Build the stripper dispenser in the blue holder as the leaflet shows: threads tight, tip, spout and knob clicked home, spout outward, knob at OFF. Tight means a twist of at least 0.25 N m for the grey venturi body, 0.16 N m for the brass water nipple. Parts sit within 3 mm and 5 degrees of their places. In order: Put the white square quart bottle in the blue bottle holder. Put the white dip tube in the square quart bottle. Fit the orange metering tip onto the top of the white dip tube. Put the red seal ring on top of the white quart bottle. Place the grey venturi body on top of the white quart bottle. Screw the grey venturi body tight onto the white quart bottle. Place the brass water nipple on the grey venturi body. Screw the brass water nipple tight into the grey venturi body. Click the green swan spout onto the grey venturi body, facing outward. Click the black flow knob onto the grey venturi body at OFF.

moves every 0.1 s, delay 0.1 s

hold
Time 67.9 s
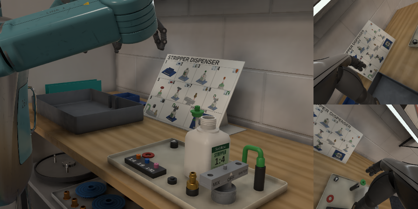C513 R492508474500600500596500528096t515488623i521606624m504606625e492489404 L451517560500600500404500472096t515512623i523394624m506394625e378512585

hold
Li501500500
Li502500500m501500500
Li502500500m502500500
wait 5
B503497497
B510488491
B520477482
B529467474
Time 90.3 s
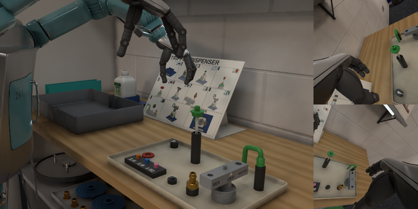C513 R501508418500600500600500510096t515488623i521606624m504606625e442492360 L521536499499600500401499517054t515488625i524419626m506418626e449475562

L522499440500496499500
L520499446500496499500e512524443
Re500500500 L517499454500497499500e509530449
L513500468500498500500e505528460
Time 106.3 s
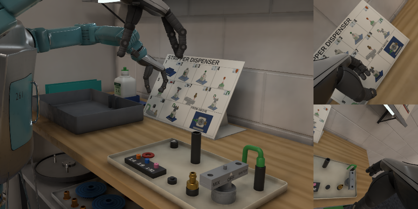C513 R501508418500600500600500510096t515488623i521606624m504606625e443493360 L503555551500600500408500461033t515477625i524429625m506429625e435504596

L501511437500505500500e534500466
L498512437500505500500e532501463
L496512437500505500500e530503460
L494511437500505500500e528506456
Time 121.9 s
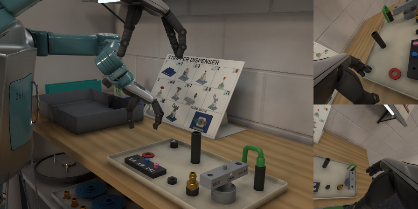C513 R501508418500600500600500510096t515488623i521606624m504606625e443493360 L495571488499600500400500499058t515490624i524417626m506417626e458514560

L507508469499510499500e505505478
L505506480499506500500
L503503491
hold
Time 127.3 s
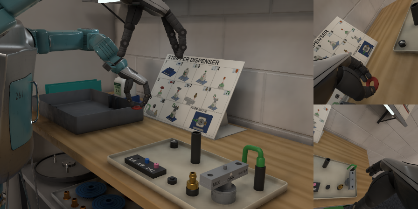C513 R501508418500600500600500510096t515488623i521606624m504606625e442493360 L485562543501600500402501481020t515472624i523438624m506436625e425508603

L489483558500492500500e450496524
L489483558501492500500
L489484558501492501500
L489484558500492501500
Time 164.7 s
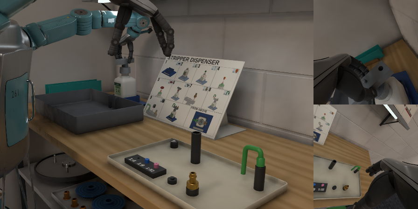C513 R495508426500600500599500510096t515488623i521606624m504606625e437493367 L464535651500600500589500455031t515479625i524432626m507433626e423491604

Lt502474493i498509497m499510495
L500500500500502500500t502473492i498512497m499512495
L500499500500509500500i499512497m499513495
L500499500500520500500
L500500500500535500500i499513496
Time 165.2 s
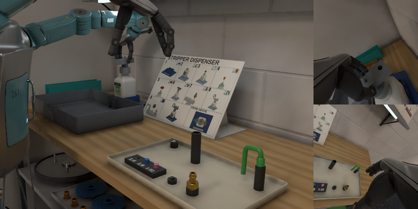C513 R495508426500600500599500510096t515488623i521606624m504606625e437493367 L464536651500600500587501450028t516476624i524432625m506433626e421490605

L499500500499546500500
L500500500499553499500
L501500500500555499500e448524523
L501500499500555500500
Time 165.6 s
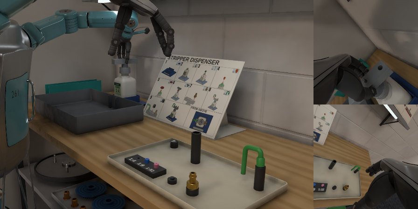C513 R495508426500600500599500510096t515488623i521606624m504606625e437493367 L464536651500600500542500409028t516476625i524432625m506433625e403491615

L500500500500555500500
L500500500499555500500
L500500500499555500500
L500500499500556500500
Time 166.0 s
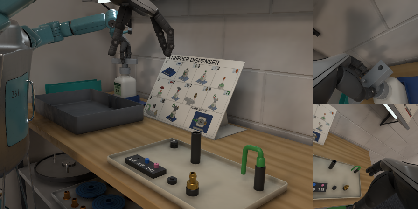C513 R495508426500600500599500510096t515488623i521606624m504606625e437493367 L464536651500600500464500407028t516476625i524432625m506433625e384504621

L500500499500556500500
L500500500499554500500
L500501500499553500500
L500501500499554500500
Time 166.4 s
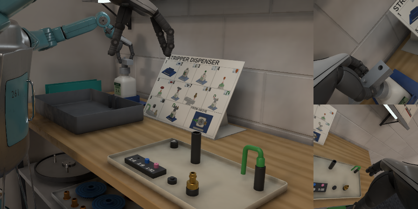C513 R495508426500600500599500510096t515488623i521606624m504606625e437493367 L464536650500600500404500470028t516476625i524432625m506433625e378509621

L500501500500553500500
L500500500500543499500
L500500499500530499500
L500499499500516500500
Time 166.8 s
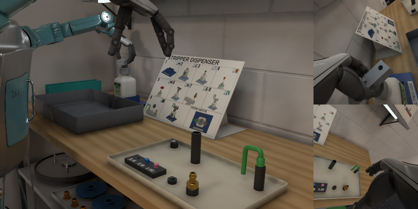C513 R495508426500600500599500510096t515488623i521606624m504606625e437493367 L464536650500600499405500532028t516476625i524432625m506433625e387503620

hold
hold
hold
hold
L500500500500502500500t500479494i499510497m500510496e502496498
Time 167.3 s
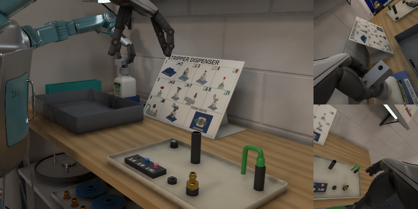C513 R495508426500600500599500510096t515488623i521606624m504606625e437493367 L464536650500600499411500545028t516476625i524432625m506433625e392501619

L500500500500504500500t500492498i499504499m500504499e505494498
L500499500t500501500i500499500m500499500
L500498500t500501500i500499500
L500492500t500501500i500498500m500498500
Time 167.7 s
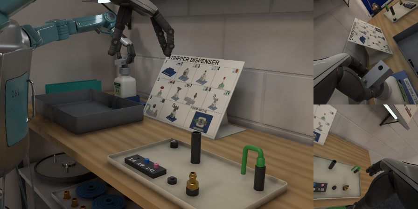C513 R495508426500600500599500510096t515488623i521606624m504606625e437493367 L465536650500600499412500548031t516477625i524432625m506432626e393499619

L500486500500499500500t500502500i500498500m500498500
L500484500500494500500t500504500i500495500m500494500
L500486500500487500500t500506500i500493500m500492500
L500493500500472501500
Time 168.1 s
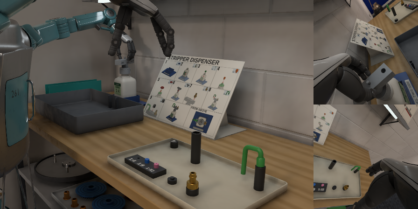C513 R495508426500600500599500510096t515488623i521606624m504606625e437493367 L465531650500600499409500543039t516481625i524427625m506427626e391498619

L500498500500459501500t500502500
L500499500501450500500
L500499500501446499500
L500499500500445499500
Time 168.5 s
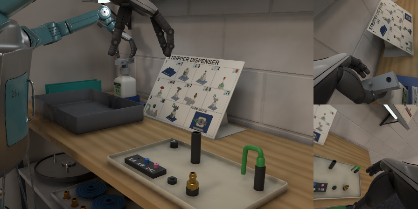C513 R495508426500600500599500510096t515488623i521606624m504606625e437493367 L464529650499600500401499483047t516484625i524423625m506422626e379507621

L500500501500444499500
L500500501500444500500
L500500500500444500500
L500500500500444500500
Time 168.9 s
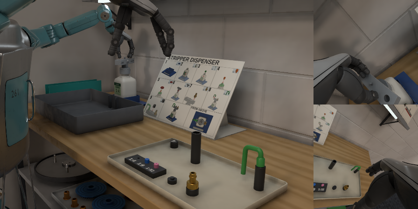C513 R495508426500600500599500510096t515488623i521606624m504606625e437493367 L464529651500600499436500423047t516484625i524423625m506422626e381506621

L500500500501445500500e537472492
L500501500500445501500
L499500501500444501500
L500501500500444501500e553480479
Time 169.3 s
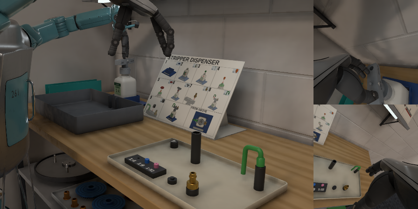C513 R495508426500600500599500510096t515488623i521606624m504606625e437493367 L464529651501600500521500402047t516484625i524423625m506422626e400493616

L500500499500446501500
L500501499500452501500e549489471
L500504499501462500500e544492473
L500508500501477500500e525498481
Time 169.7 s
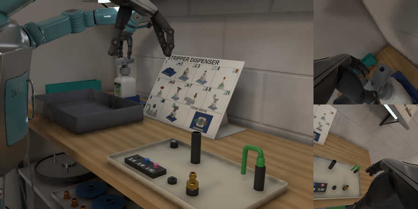C513 R495508426500600500599500510096t515488623i521606624m504606625e437493367 L464530650500600499582500442047t516484625i524423625m506422626e421488605

L500513500501490500500
L500514501500497500500
L499512500
hold
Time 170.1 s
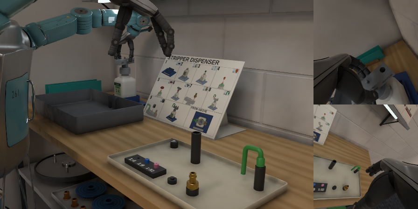C513 R495508426500600500599500510096t515488623i521606624m504606625e437493367 L464535651500600500589500455047t516484625i524423625m506422626e423490604

L500502500
hold
hold
L501500500500499500500t500496500i500503500m500504500
L501500500500497500500t500493500i500505500m500506500
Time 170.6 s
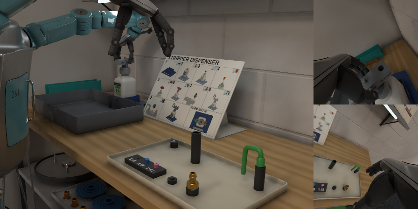C513 R495508426500600500599500510096t515488623i521606624m504606625e437493367 L464536650500600500589500455046t516484625i524423625m506422626e423491604

L501500500500499500500i500505500m500506500
L500500500500502500500t499495500i500505500m500506500
Lt499495500i500505500m500506500
Lt500495500i500505500m500506500
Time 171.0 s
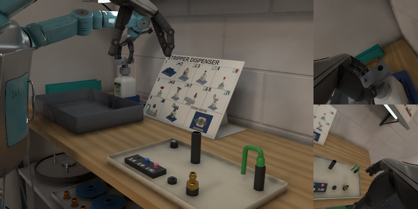C513 R495508426500600500599500510096t515488623i521606624m504606625e437493367 L464536650500600500590500456034t515477625i524428625m506429626e424491604

Lt500500499i500502500m500501499
Lt501488497i499505499m500507497
Lt502476493i498510497m499512495
L500500500500502500500t503467488i498515495m499516493
L500500500500509500500m499516494
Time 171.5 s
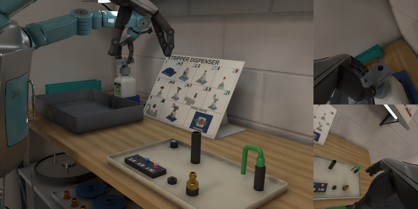C513 R495508426500600500599500510096t515488623i521606624m504606625e437493367 L464536650500600500589500454028t515475624i523432625m506432625e423491604

L500500501500519500500t503469489
L500500501500534500500
L500500501500546500500
L500501500500552500500e447513526
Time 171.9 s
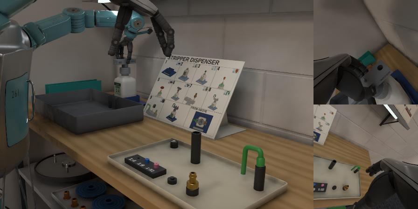C513 R495508426500600500599500510096t515488623i521606624m504606625e437493367 L464536651500600500560500420028t516475624i524431625m506432625e409489612

L500501499499554500500
L501501500499554500500e452532519
L501500500500553499500
L500500501500547499500
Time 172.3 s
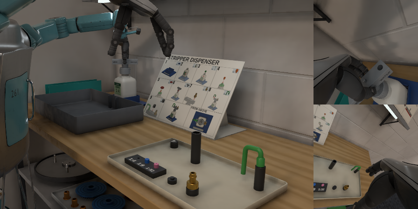C513 R495508426500600500599500510096t515488623i521606624m504606625e437493367 L465536651500600500486500401028t516475624i524431625m506432625e389501620

L500500500500541500500
L500500500500534500500
L500500500500528500500t501469489
L500500500500525500500
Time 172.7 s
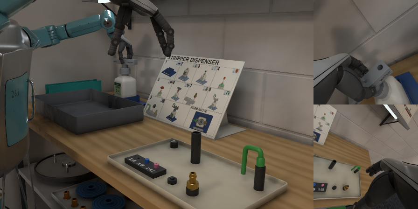C513 R495508426500600500599500510096t515488623i521606624m504606625e437493367 L465536651500600500439500421028t516475624i524431625m506432625e380508621

L500500500500524500500
L500500500499524500500
L500500500500523500500
L501500500500518500500
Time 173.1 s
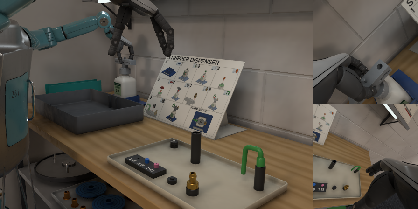C513 R495508426500600500599500510096t515488623i521606624m504606625e437493367 L465536651500600500416500446028t519475624i523431625m506434625e377510621

L501500499500513500500t497469489m500513495
hold
L500500500500503499500t494469489i499516496
L500500500
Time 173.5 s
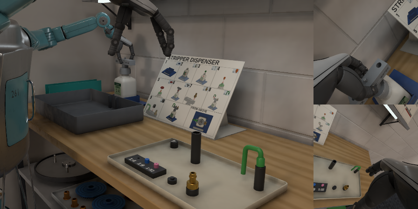C513 R495508426500600500599500510096t515488623i521606624m504606625e437493367 L465536651500600500410500456028t520475624i523431625m506434625e377510621

hold
Lt492469488
Lt495484496i500508498m500506498
Lt501500500i500501500m500501500
Lt500501500i500499500m500499500
Lt499501500i500498500m500498500
Lt499501500i500498500m500498500
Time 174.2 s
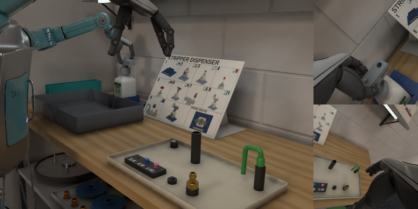C513 R495508426500600500599500510096t515488623i521606624m504606625e437493367 L465536651501600500410501456031t522477625i523429626m506433626e377510621

Lt499502500i500497500m500497500
Lt497508500i500492500m500491500
Lt496507500i501494500
Lt496504500i501498500
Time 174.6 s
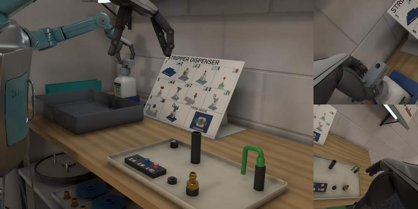C513 R495508426500600500599500510096t515488623i521606624m504606625e437493367 L465536651501600500410501457043t519482625i523423626m506426626e377510621

Lm501498500
Lt498499500
hold
hold
L500497500
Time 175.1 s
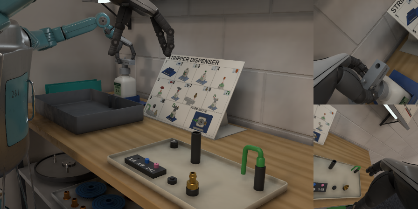C513 R495508426500600500599500510096t515488623i521606624m504606625e437493367 L465536651501600500410501457046t515484625i524422626m507423626e377510621

L500493500
L500487499
L499483497
L496481490
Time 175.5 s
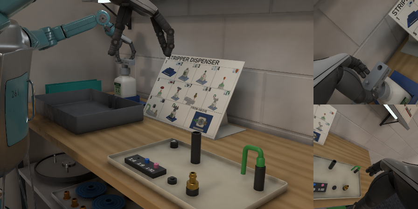C513 R495508426500600500599500510096t515488623i521606624m504606625e437493367 L465531650501600500410501457046t515483625i524422626m507423626e378509621

L492482480
L489486468
L488491458
L488496449
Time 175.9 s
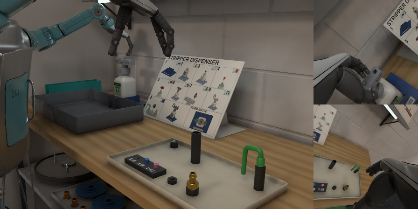C513 R495508426500600500599500510096t515488623i521606624m504606625e437493367 L461526640501600500410501456046t515483625i524422626m507423626e375510621

L490498443
L496499439
L502499439
L509499440
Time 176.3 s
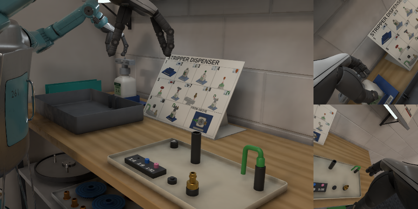C513 R495508426500600500599500510096t515488623i521606624m504606625e437493367 L458525616501600501410502456046t515483625i524422626m507423626e373511621

L515499441
L521499443
L526500446e538464493
L526500454e537463489
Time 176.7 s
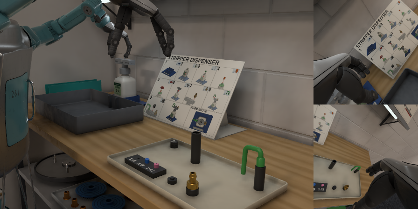C513 R495508426500600500599500510096t515488623i521606624m504606625e437493367 L466524592501600500410501456046t515483625i524422626m507423626e384503620

L523498463
L518500474
L513500484
L506500493
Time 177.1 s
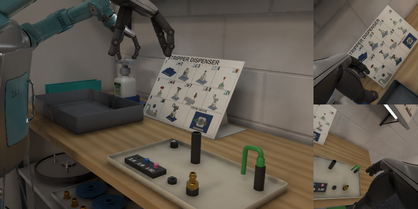C513 R495508426500600500599500510096t515488623i521606624m504606625e437493367 L475524578500600500410500456046t515483625i524422626m507423626e398490616

L502500498
hold
L500500500
hold
B503496500
B509486500
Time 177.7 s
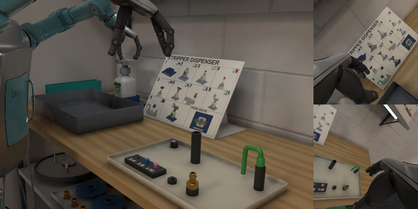C513 R495508426500600500599500510096t515488623i521606624m504606625e438493367 L476524576501600500410501457046t515483625i524422626m507423626e400489615

B518474500
B525463500
L502500498500500501500 B529457501
B528458501
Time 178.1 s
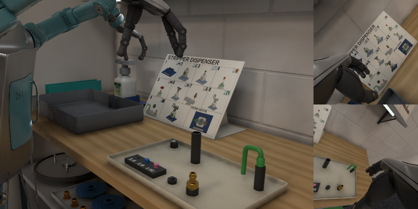C513 R505508414500600500599500510096t515488623i521606624m504606625e449493353 L485524565501600500410501457046t515483625i524422626m507423626e411489601

B524464500
B517475500
B508489500
hold
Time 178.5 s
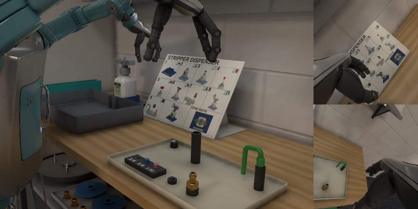C513 R516508401500600500599500510096t515488623i521606624m504606625e458493343 L496524552500600500410500456046t515483625i524422626m507423626e420489591

hold
hold
hold
hold
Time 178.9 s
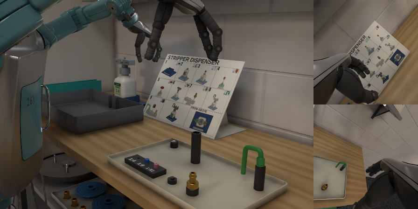C513 R516508402500600500599500510096t515488623i521606624m504606625e458493343 L496524552500600500410500456046t515483625i524422626m507423626e420489591

hold
hold
hold
L501502494500501500500
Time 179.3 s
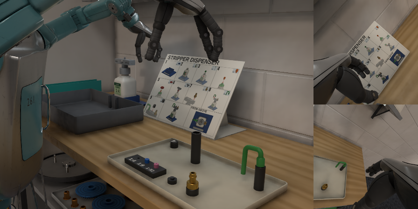C513 R516508402500600500599500510096t515488623i521606624m504606625e458493343 L496524552500600500410500456046t515483625i524422626m507423626e420489591

L503505486500503500500
L506508475500506500500
L508511465500509500500
L510515455500511500500
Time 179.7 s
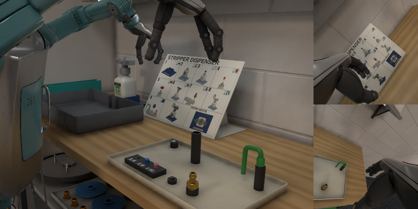C513 R516508402500600500599500510096t515488623i521606624m504606625e458493343 L497526546500600500408500460046t515483625i524422626m507423626e424488589

L511518448500512500500e533488480
L512519444500513500500e536487475
L512519444500513500500e537491473
L513519444499514500500e538496469
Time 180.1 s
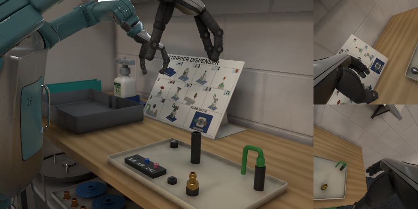C513 R516508401500600500599500510096t515488623i521606624m504606625e458493343 L502533526500600501403500477046t515483625i524422626m507423626e437483581

L513518443499514500500e536497468
L512518443499513500500
L512518444499513499500
L513519444499514499500
